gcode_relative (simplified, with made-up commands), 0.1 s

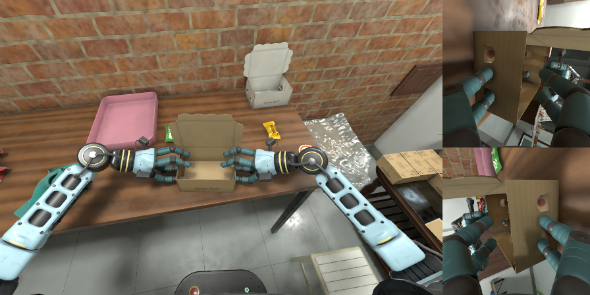R 428 -46 71, 23 86 -45, -10 -44 -89, 61, tips 19 -38 131, 19 39 131, -19 38 131, -19 -37 131. L 433 107 71, 14 -89 -44, 6 -44 90, 61, tips 19 38 131, 19 -39 131, -19 -38 131, -19 38 131. Base. Head -2 52. Camera 127 -2 547, 62 -2 -78, -3 -100 0

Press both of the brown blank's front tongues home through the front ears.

T1 G91 G1 X0.0 Y0.0 Z0.0 A0.0 B0.0 C0.0 S45.7
T1 M100 (index) 0.0 -0.9 -0.6
T2 G91 G1 X0.0 Y0.0 Z0.0 A0.0 B0.0 C0.0 S45.8
